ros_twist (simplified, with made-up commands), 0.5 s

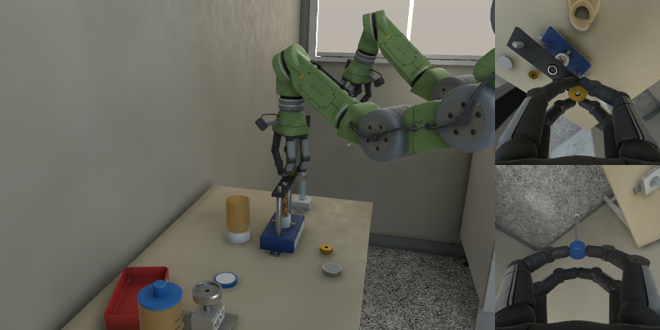R 537 -414 250, 31 -15 -94, 43 90 0, 17, tips 18 -16 131, 18 17 131, -18 5 130, -18 -6 130. L 552 -33 158, 0 0 -100, 80 -60 0, 1, tips 19 9 145, 18 -8 145, -18 -9 145, -18 9 145. Base. Camera 119 940 519, 47 -83 -31, -87 -49 0

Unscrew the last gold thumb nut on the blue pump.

right_twist: {linear: {x: 0.000, y: 0.000, z: 0.000}, angular: {x: 0.00, y: 0.00, z: 0.00}}
right_gripper: {position: 0.003}
right_thumb: {thumb_x: 0.000, thumb_y: 0.000, thumb_z: 0.000}
right_index: {index_x: 0.000, index_y: 0.000, index_z: 0.000}
right_middle: {middle_x: 0.000, middle_y: 0.000, middle_z: 0.000}
right_ring: {ring_x: 0.000, ring_y: 0.000, ring_z: 0.000}
left_twist: {linear: {x: 0.000, y: 0.001, z: -0.001}, angular: {x: 0.01, y: 0.01, z: 2.10}}
left_gripper: {position: 0.000}
left_thumb: {thumb_x: 0.000, thumb_y: -0.007, thumb_z: -0.003}
left_index: {index_x: 0.000, index_y: 0.008, index_z: -0.005}
left_middle: {middle_x: 0.000, middle_y: 0.007, middle_z: -0.004}
left_ring: {ring_x: 0.000, ring_y: -0.006, ring_z: -0.005}
cmd_vel: {linear: {x: 0.000, y: 0.000}, angular: {z: 0.000}}
